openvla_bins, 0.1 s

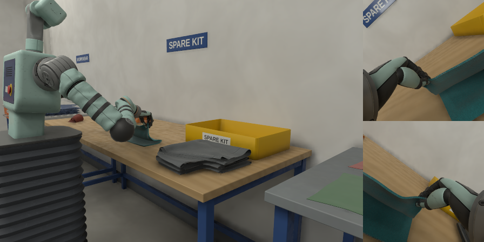R -178 25 1397, 15 83 53, 74 -45 50, 0, tips 14 33 105, 18 45 106, 3 41 105. L -341 -2 1575, 41 88 25, -64 47 -61, 0, tips 12 -36 104, 18 -41 105, 2 -40 106. Base. Camera 349, 0 -99 -16

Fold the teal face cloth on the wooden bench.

128 128 128 128 128 128 0 128 128 128 128 128 128 128 128 128 128 128 128 128 128 128 0 128 128 128 128 128 128 128 128 128 128 128 128
